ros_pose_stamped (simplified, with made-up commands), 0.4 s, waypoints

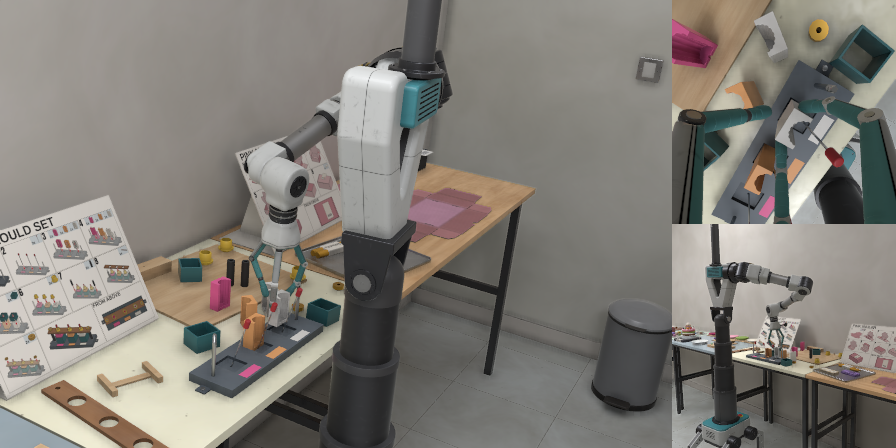R 304 -259 891, 8 -12 -99, -99 13 -9, 41, tips 0 -24 197, 26 11 199, -26 11 199. Base. Camera -387 1265 1705, 32 -88 -35, -92 -38 9
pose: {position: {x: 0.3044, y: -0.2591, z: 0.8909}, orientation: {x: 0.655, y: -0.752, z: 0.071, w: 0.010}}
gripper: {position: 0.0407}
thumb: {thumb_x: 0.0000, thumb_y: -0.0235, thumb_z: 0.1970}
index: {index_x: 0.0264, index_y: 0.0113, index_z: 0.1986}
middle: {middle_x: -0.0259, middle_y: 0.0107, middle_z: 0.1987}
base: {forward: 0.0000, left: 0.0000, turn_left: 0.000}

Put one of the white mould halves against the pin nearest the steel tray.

pose: {position: {x: 0.3060, y: -0.2584, z: 0.8845}, orientation: {x: 0.658, y: -0.750, z: 0.068, w: 0.014}}
gripper: {position: 0.0263}
thumb: {thumb_x: 0.0000, thumb_y: -0.0233, thumb_z: 0.1970}
index: {index_x: 0.0160, index_y: 0.0092, index_z: 0.1965}
middle: {middle_x: -0.0157, middle_y: 0.0090, middle_z: 0.1962}
base: {forward: 0.0002, left: -0.0001, turn_left: 0.000}
